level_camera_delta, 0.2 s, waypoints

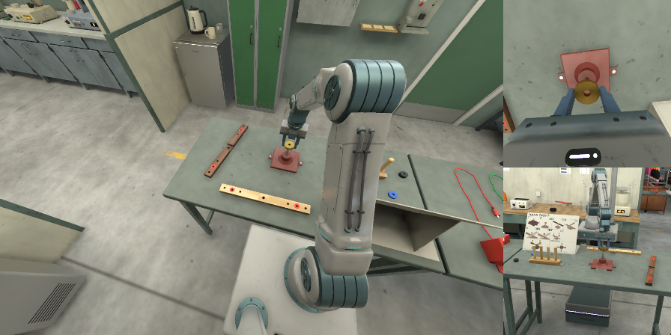R 183 597 556, 0 100 1, 95 1 -30, 47. Base. Camera 728, 0 82 57, 100 0 0

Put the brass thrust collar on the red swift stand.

R500503501500500500490 B500500500
